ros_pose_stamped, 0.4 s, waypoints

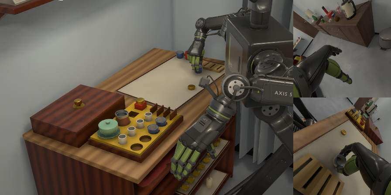R 103 -623 838, 1 1 -100, 54 84 1, 38, tips 15 20 124, 24 73 125, 6 72 125, -10 40 63, -21 39 57. L 339 488 1098, 0 0 -100, -92 -38 0, 96, tips 15 12 123, 21 -106 124, 4 -106 125, -13 -107 122, -28 -104 102. Base. Camera 497 1296 1750, -5 -87 -49, -99 9 -6
right_pose: {position: {x: 0.1031, y: -0.6231, z: 0.8384}, orientation: {x: 0.279, y: 0.960, z: 0.007, w: 0.004}}
right_gripper: {position: 0.0380}
right_thumb: {thumb_x: 0.0154, thumb_y: 0.0200, thumb_z: 0.1241}
right_index: {index_x: 0.0239, index_y: 0.0735, index_z: 0.1252}
right_middle: {middle_x: 0.0062, middle_y: 0.0725, middle_z: 0.1250}
right_ring: {ring_x: -0.0098, ring_y: 0.0401, ring_z: 0.0630}
right_little: {little_x: -0.0213, little_y: 0.0395, little_z: 0.0566}
left_pose: {position: {x: 0.3391, y: 0.4877, z: 1.0983}, orientation: {x: -0.832, y: 0.555, z: -0.001, w: 0.001}}
left_gripper: {position: 0.0960}
left_thumb: {thumb_x: 0.0150, thumb_y: 0.0120, thumb_z: 0.1231}
left_index: {index_x: 0.0211, index_y: -0.1057, index_z: 0.1242}
left_middle: {middle_x: 0.0040, middle_y: -0.1062, middle_z: 0.1253}
left_ring: {ring_x: -0.0125, ring_y: -0.1069, ring_z: 0.1215}
left_little: {little_x: -0.0281, little_y: -0.1044, little_z: 0.1022}
base: {forward: 0.0000, left: 0.0000, turn_left: 0.000}

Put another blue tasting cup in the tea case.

right_pose: {position: {x: 0.1047, y: -0.6223, z: 0.8895}, orientation: {x: 0.279, y: 0.960, z: 0.007, w: 0.004}}
right_gripper: {position: 0.0228}
right_thumb: {thumb_x: 0.0161, thumb_y: 0.0333, thumb_z: 0.1213}
right_index: {index_x: 0.0228, index_y: 0.0655, index_z: 0.1242}
right_middle: {middle_x: 0.0061, middle_y: 0.0645, middle_z: 0.1230}
right_ring: {ring_x: -0.0098, ring_y: 0.0401, ring_z: 0.0595}
right_little: {little_x: -0.0205, little_y: 0.0400, little_z: 0.0538}
left_pose: {position: {x: 0.3391, y: 0.4878, z: 1.0983}, orientation: {x: -0.832, y: 0.555, z: -0.001, w: 0.001}}
base: {forward: -0.0001, left: 0.0001, turn_left: 0.000}
